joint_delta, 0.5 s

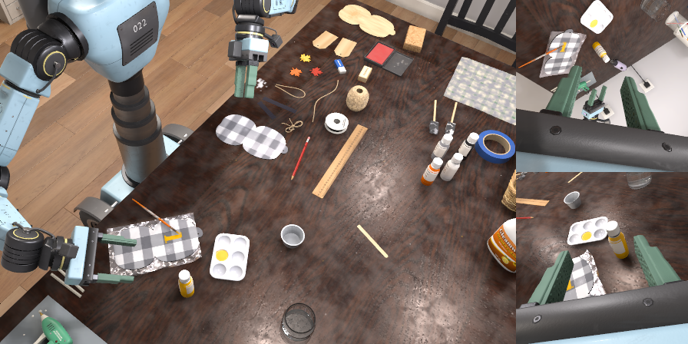R joints 1 55 21 93 -76 67 -45, 470 -458 929, 68 60 -42, 61 -78 -13, 70. L joints 81 28 -58 111 -103 75 -42, 455 -18 1074, 35 -63 -70, 73 -29 62, 46. Torso joints 210. Camera 916 -687 1885, -30 50 -81, 82 57 4

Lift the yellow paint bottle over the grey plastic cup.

R709423339229540609187500 L547445432457484524256500
